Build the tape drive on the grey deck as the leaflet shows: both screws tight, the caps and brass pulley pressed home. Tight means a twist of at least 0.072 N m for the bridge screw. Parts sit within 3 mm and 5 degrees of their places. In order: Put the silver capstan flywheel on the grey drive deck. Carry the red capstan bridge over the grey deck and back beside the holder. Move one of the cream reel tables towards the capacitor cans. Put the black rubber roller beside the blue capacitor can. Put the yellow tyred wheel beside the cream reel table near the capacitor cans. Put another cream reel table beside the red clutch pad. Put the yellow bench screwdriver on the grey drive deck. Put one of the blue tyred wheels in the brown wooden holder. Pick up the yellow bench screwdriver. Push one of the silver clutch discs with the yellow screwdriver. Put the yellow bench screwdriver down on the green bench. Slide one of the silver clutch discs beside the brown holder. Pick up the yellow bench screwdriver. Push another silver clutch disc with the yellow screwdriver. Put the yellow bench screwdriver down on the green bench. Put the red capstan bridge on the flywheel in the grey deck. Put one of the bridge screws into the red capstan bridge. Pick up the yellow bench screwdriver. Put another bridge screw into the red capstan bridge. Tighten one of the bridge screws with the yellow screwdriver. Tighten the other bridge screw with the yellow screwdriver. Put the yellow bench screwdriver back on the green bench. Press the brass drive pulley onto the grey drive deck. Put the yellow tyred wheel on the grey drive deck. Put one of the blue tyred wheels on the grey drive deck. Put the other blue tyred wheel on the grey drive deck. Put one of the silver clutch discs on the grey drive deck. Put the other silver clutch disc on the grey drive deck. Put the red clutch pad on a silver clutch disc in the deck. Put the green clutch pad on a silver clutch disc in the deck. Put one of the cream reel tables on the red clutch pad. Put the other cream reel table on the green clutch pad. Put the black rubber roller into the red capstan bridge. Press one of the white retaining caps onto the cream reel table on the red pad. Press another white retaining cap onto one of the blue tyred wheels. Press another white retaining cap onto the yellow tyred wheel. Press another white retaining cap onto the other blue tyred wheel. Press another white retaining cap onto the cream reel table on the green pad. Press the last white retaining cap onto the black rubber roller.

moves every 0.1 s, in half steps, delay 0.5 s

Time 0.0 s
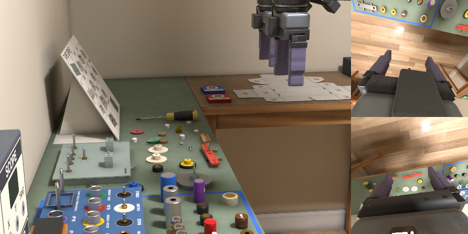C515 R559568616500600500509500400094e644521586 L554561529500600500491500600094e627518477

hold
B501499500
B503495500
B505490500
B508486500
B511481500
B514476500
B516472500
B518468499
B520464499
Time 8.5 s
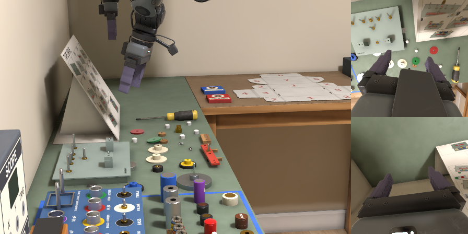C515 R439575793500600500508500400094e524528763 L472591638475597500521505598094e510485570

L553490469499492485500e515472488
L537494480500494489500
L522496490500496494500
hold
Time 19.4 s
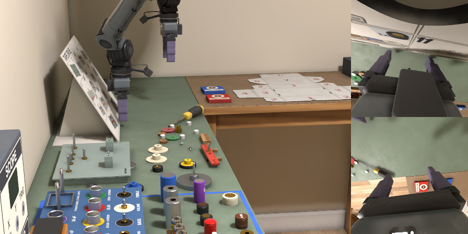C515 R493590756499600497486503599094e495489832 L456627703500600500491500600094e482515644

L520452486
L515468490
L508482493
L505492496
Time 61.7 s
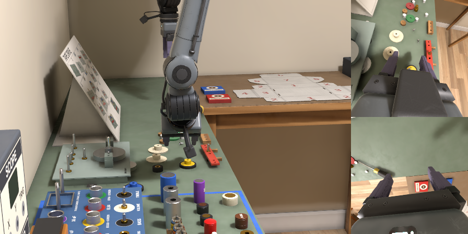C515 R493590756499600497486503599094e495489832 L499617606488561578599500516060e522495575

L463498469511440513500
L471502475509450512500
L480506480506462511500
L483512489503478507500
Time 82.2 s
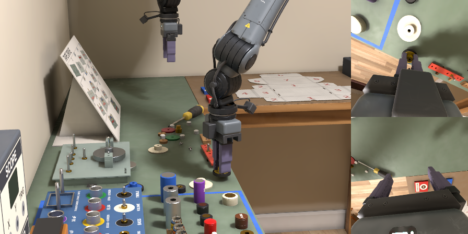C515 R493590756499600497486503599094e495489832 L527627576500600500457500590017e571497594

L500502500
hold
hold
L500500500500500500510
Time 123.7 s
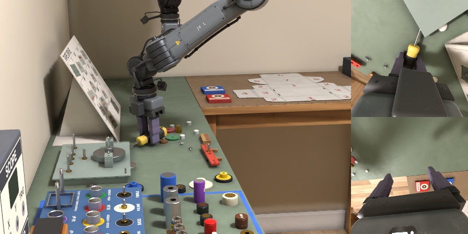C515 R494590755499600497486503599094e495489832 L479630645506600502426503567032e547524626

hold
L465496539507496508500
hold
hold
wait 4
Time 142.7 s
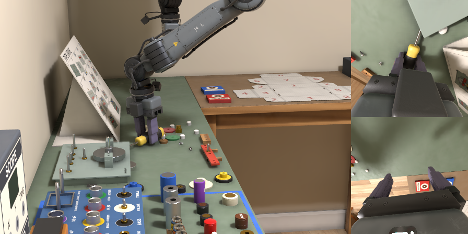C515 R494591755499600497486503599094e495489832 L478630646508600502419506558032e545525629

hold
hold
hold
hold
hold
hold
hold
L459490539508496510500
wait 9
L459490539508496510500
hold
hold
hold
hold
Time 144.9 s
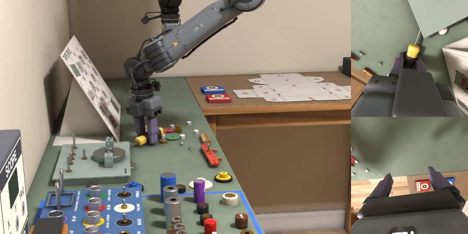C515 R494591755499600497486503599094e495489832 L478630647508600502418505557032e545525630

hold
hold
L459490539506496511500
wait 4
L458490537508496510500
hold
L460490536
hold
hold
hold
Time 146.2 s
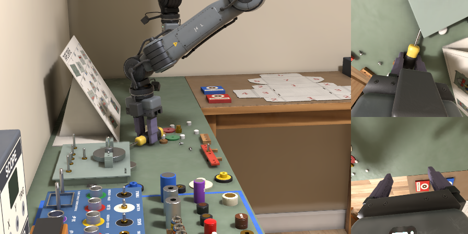C515 R494591755499600497486503599094e495489832 L478630647508600502418506557032e545525630

hold
L460490536508496510500
hold
hold
hold
hold
hold
L460490536
hold
L460490536506496511500
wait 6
L460490536508496510500
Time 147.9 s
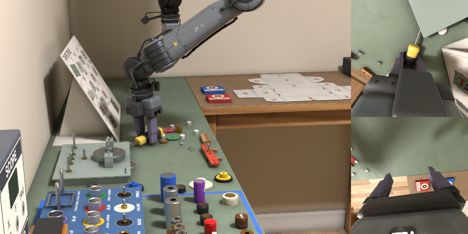C515 R494591755499600497486503599094e495489832 L478630647507600502417505556032e545525630

hold
hold
hold
L460490534
hold
hold
hold
L460490534505496509500
hold
L460490534508496510500
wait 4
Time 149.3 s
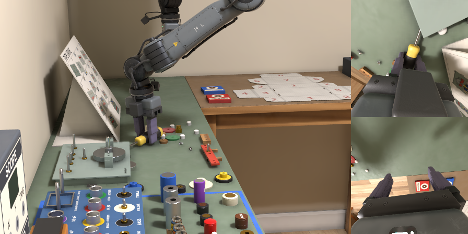C515 R494591755499600497486503599094e495489832 L477630647508600502417506555032e545525630

L460490534506496511500
hold
hold
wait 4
L460490534
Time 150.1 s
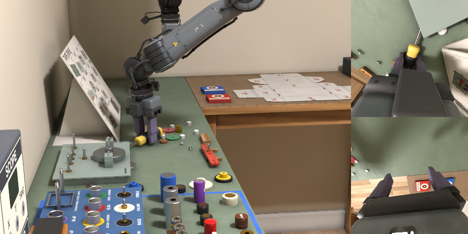C515 R494591755499600497486503599094e495489832 L477630647507600502417505555032e545525630

hold
L460490534508496510500
hold
hold
L459490533505496509500
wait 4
L457490533506494511500
hold
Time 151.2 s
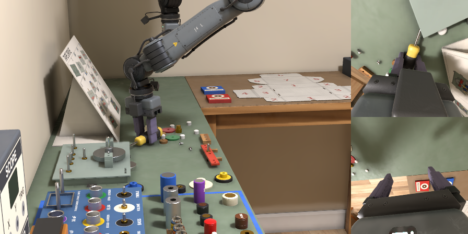C515 R494591755499600497486503599094e495489832 L477630647508600502416505554032e545525631

hold
hold
hold
hold
hold
hold
hold
L457490533
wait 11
L457490533508496510500
hold
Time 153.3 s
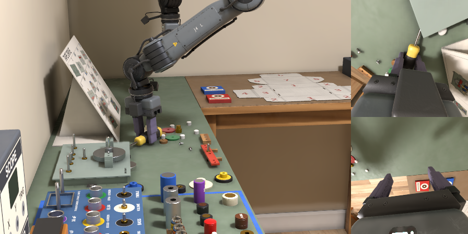C515 R494591755499600497486503599094e495489832 L477630647508600502416505553032e544525631

hold
L457490533506496511500
hold
hold
hold
hold
hold
L456490531506496511500
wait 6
L456490531506496511500
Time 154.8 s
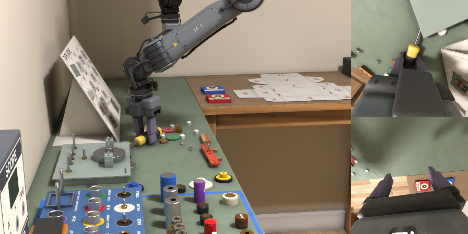C515 R494591755499600497486503599094e495489832 L477630647508600502415505553032e544525631

hold
hold
hold
hold
hold
hold
L456490531506496511500
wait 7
L456490531506496511500
hold
hold
hold
hold
hold
L456490530
L456490530508496510500
hold
L456490530506496511500
hold
hold
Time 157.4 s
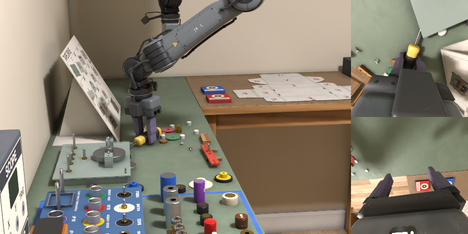C515 R494591755499600497486503599094e495489832 L477630648507600502415505552032e544525631

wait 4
L456490530
L454490530
hold
hold
hold
L454488530506496511500
hold
hold
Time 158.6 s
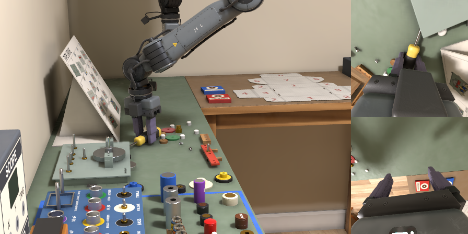C515 R494591755499600497486503599094e495489832 L477630648508600502414505551032e544525632

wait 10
L454490530
L454490530506496511500
hold
hold
hold
hold
hold
hold
hold
hold
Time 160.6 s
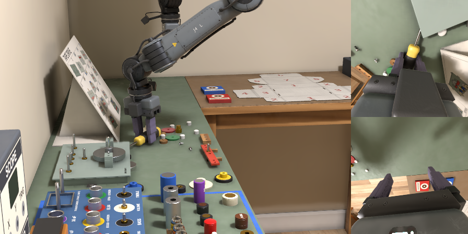C515 R494591755499600497486503599094e495489832 L477630648508600502414506550032e544525632

hold
L453488528
hold
hold
hold
hold
L453490528507496512500
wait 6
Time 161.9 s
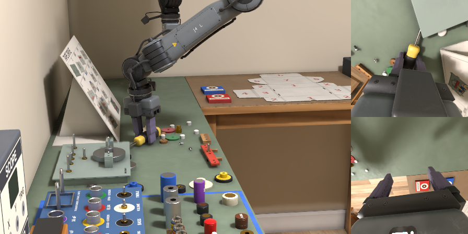C515 R494591755499600497486503599094e495489832 L476630648508600503413505550032e544525632

L453488528
hold
hold
hold
L453488528506496511500
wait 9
L452490527
hold
hold
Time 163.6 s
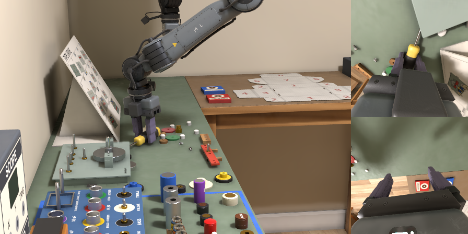C515 R494591755499600497486503599094e495489832 L476630648508600503413505549032e544525633

hold
hold
L452488527506496511500
hold
L450490527
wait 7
L450488527
hold
hold
hold
hold
hold
L450488527505496513500
hold
hold
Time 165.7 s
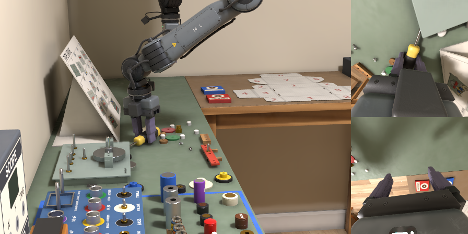C515 R494591755499600497486503599094e495489832 L476630648508600503412506548032e544525633

hold
hold
hold
L450488527506496511500
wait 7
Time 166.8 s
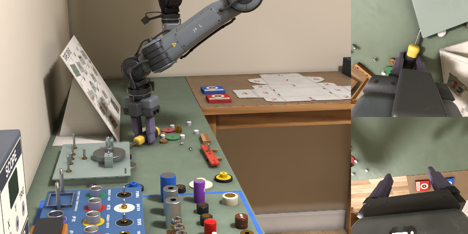C515 R494591755499600497486503599094e495489832 L476630648508600503412506547032e544525633

hold
hold
L450490527505496513500
hold
hold
hold
L450488525
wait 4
L450488525506496511500
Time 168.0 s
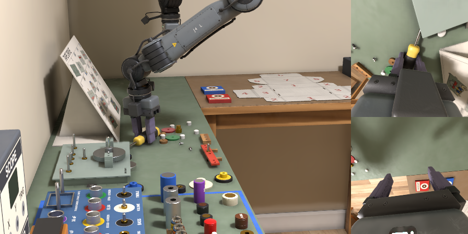C515 R494591756499600497486503599094e495489832 L476630648508600503412505547032e544525633

hold
hold
L450488525505496513500
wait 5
L450488525
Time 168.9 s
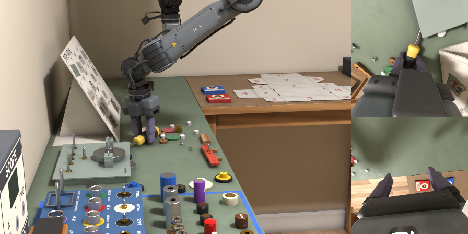C515 R494591756499600497486503599094e495489832 L476630648508600503412505547032e544525633

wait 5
L448488526504496511500
hold
hold
hold
hold
L456490521
L463490516507498512500
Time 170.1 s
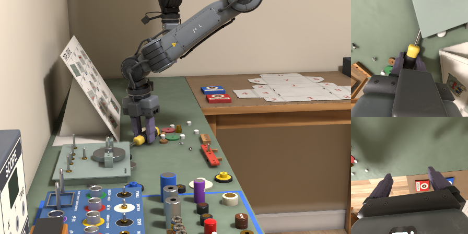C515 R494591756499600497486503599094e495489832 L476630648508600503412506546032e543526633

L472490511506500511500
L479490506504502509500
L486492503
L493494498502502506500
L495494498501502504500
L495496498
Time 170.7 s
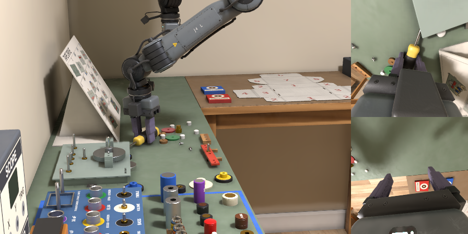C515 R494590756499600497486503599094e495489832 L476630648506600504411504546032e545525633

L494498496
L493500494
L493500492499502503500
L493500492
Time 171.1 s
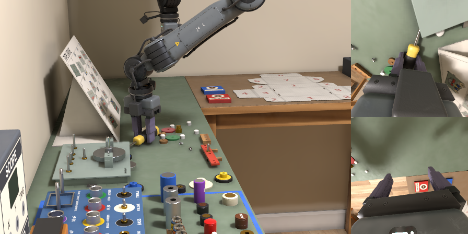C515 R493590757499600497486503599094e495489832 L475630648504600505412501547032e547525633

hold
L496500500
L493500503500500500500
L489498506500498500500
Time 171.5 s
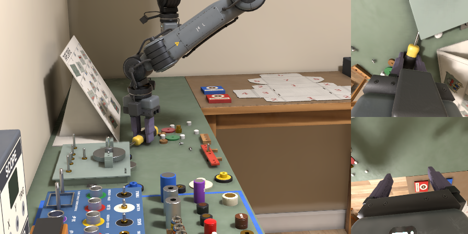C515 R493590756499600497486503599094e495489832 L475630647503600505412500547032e547525632

L485498510e490502497
L479498512
L476498515501498504500
L470498518502496506500
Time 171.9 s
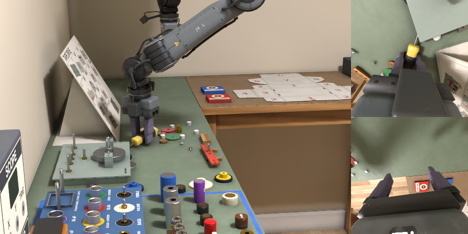C515 R493590756499600497486503599094e495489832 L474630646503600504412500547032e546525632

L465496522
L460496524502494506500
L455496528
L451496529
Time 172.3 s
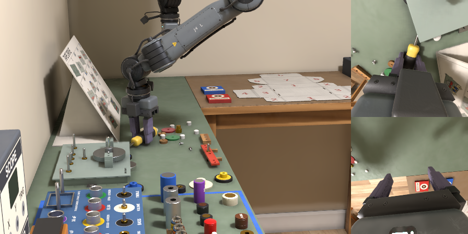C515 R494590756499600497486503599094e495489832 L474630646505600503412502547032e545525631

hold
L449496530
hold
L449496530507494512500
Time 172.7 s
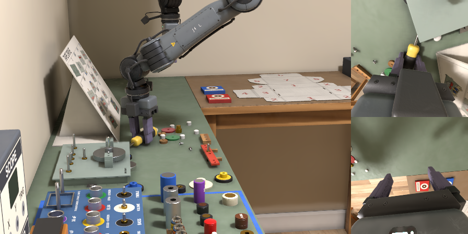C515 R494591755499600497486503599094e495489832 L474630646507600502412505547032e543525632

hold
hold
L449494530506494511500
hold
hold
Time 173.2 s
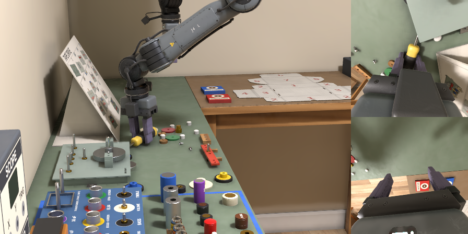C515 R494591755499600497486503599094e495489832 L474630646507600502412506547032e542526632

hold
hold
hold
hold
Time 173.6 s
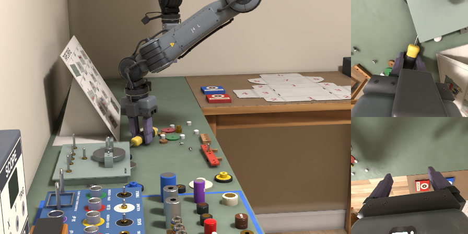C515 R494591755499600497486503599094e495489832 L474630646508600502411506546032e542526632

hold
L449494530505494513500
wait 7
L449492530
L449492530506494511500
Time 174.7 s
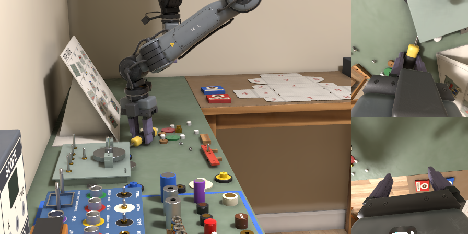C515 R494591755499600497486503599094e495489832 L474630646507600502411505545032e542526632

hold
hold
hold
hold
L447492531
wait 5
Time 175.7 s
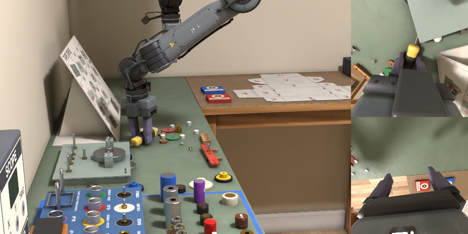C515 R494591755499600497486503599094e495489832 L474630646508600502411506545032e542526633

hold
hold
hold
L447492531505494513500
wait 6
L447490529507494512500
hold
hold
hold
hold
hold
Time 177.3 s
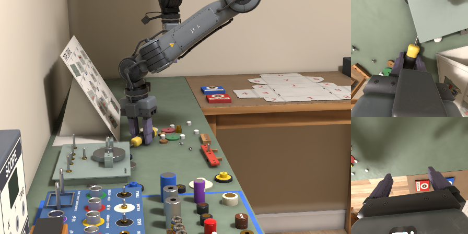C515 R494591755499600497486503599094e495489832 L474631646508600502410506544032e542526633

L447492529505494513500
hold
hold
hold
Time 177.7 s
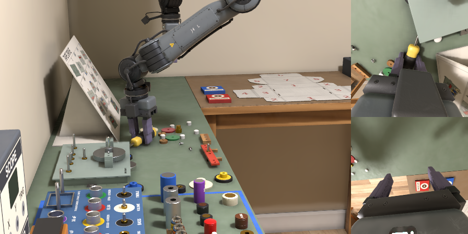C515 R494591755499600497486503599094e495489832 L474631646508600503410506544032e542526633

hold
hold
L447490529
hold
hold
hold
L447490529504494511500
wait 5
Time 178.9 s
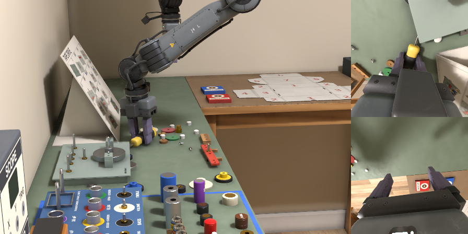C515 R494591755499600497486503599094e495489832 L474631646507600503410505543032e542526633

hold
hold
hold
L447490529505494513500
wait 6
L446490527
hold
hold
hold
hold
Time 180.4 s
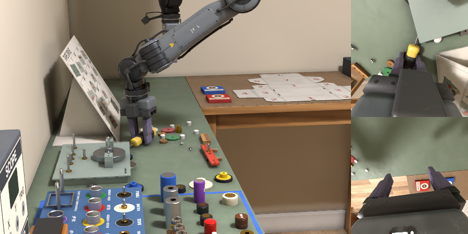C515 R494591755499600497486503599094e495489832 L474631647507600502410506543032e542526633

hold
L444490527
L444490527507494512500
hold
hold
L444490527504494511500
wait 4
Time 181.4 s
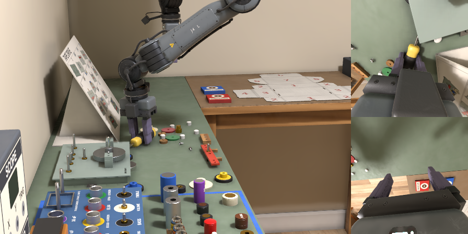C515 R495591755499600497486503599094e495489832 L474631647507600503409505542032e542526634

L444490527505494513500
hold
hold
hold
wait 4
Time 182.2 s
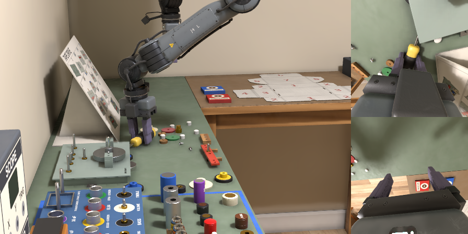C515 R495591755499600497486503599094e495489832 L473631647508600502409506542032e542526634

hold
hold
hold
hold
L444488527
hold
hold
hold
hold
hold
hold
hold
L444488527505494513500
hold
hold
hold
hold
hold
L442488528
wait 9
L442488526505494513500
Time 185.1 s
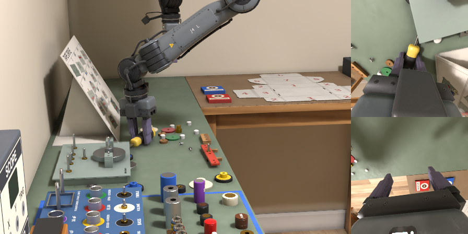C515 R495591755499600497486503599094e495489832 L473631647507600502409506540032e542526634

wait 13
L442488526505494513500
hold
hold
hold
hold
hold
hold
hold
hold
hold
hold
L442488526
hold
L442488526505494513500
hold
hold
hold
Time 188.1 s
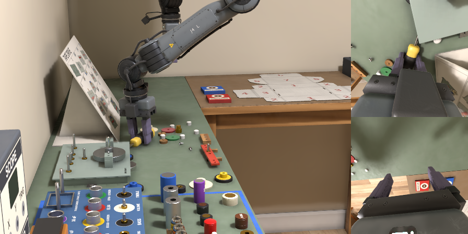C515 R495591755499600497486503599094e495489832 L473631647507600502408506539032e542526634

hold
hold
hold
hold
hold
L442488526
hold
hold
hold
hold
hold
hold
L441488524
hold
hold
hold
hold
L439488525505494513500
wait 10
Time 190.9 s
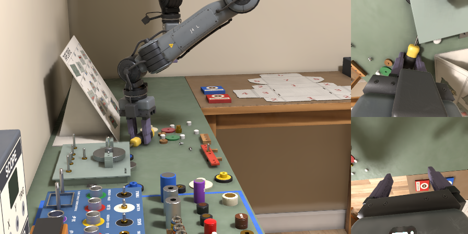C515 R495591756500600497486503599094e495489832 L473631647507600502408506538032e541526634

hold
hold
hold
hold
L439488525505494513500
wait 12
L439488525505494513500
hold
hold
hold
hold
hold
hold
hold
hold
hold
L438486523
hold
L438486523505494513500
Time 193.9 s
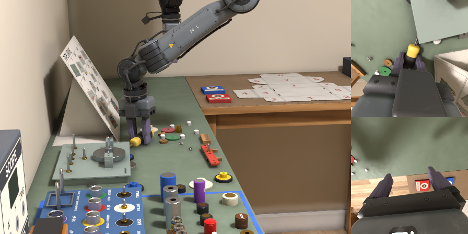C515 R495591756500600497486503599094e495489832 L473631647507600502407506537032e541526635

hold
hold
hold
hold
hold
hold
hold
hold
hold
L438488523
hold
hold
hold
hold
L436486524505494513500
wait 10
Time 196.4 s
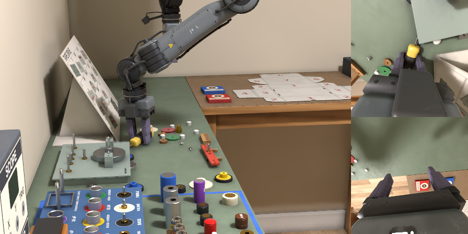C515 R495591756500600497486503599094e495489832 L472631647507600503407506536032e541526635

hold
hold
hold
hold
L436488524505494513500
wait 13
L436486522
hold
hold
hold
hold
hold
hold
L436486522505494513500
hold
hold
hold
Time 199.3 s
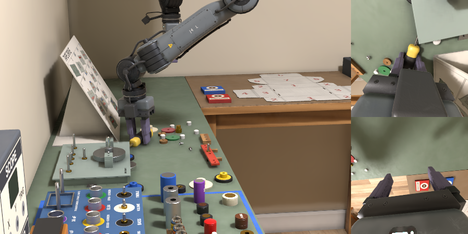C515 R495591756500600497486503599094e495489832 L472631647508600503406506534032e541526635

hold
hold
hold
hold
hold
hold
hold
hold
L436488522
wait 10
L436486522
hold
hold
L436486522506494515500
hold
hold
hold
hold
hold
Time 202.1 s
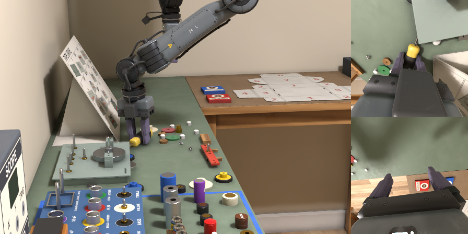C515 R495591756500600497486503599094e495489832 L472631647508600503406506533032e541526636

hold
hold
hold
hold
hold
L435486520
hold
hold
hold
hold
hold
L435486520503494514500
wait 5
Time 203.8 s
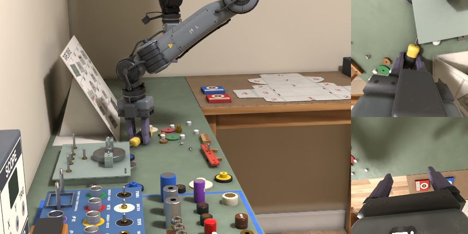C515 R495591756500600497486503599094e495489832 L472631647508600503406506533032e541526636

hold
hold
hold
L435486520
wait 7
L435486520
hold
hold
hold
hold
L433486521
hold
hold
hold
hold
hold
L433486521503494514500
hold
hold
hold
hold
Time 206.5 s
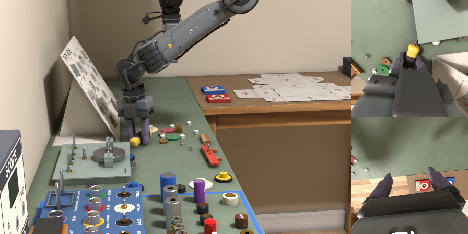C515 R495591756500600497486503599094e495489832 L472631647508600503405507531032e540526636

hold
L435486520
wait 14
L434486518
hold
hold
hold
hold
hold
hold
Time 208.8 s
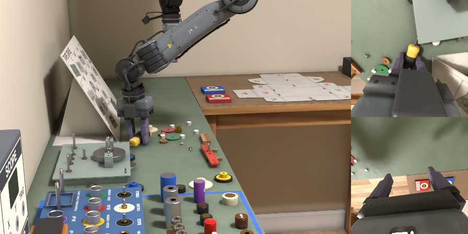C515 R495591756500600497486503599094e495489832 L472631647508600503405507530032e540526636

L434486518506494515500
hold
hold
L434486518503496514500
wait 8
L434486518503496514500
hold
